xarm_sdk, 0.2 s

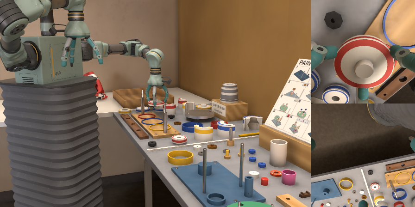R 342 -170 370, 0 0 -100, 0 100 0, 142, tips 0 -82 147, 71 41 147, -71 41 147. L 367 411 103, 0 0 -100, 32 -95 0, 81, tips 0 50 146, 42 -24 146, -41 -24 146. Base. Camera 1186 -1165 473, -45 87 -21, 89 46 -2
right.set_servo_cartesian([341.5, -170.2, 369.8, -180.0, -0.1, 180.0])
right.set_gripper_position(850)
right.move_thumb(0.0, -81.8, 146.7)
right.move_index(70.7, 40.8, 146.7)
right.move_middle(-70.7, 40.8, 146.7)
left.set_servo_cartesian([366.8, 411.3, 103.1, 180.0, 0.2, 18.5])
left.set_gripper_position(485)
left.move_thumb(0.0, 50.4, 146.5)
left.move_index(41.6, -24.2, 146.4)
left.move_middle(-40.8, -23.6, 146.4)
base.move(0.0, 0.0, 0.0)

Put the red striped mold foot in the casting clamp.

right.set_servo_cartesian([341.7, -170.5, 369.8, -180.0, -0.1, 180.0])
right.move_index(70.7, 40.8, 146.8)
left.set_servo_cartesian([329.8, 392.1, 86.5, 179.9, 0.3, 15.5])
left.set_gripper_position(396)
left.move_thumb(0.0, 33.5, 143.6)
left.move_index(20.4, -10.6, 141.4)
left.move_middle(-19.4, -11.2, 141.6)
base.move(0.1, -0.1, 0.0)
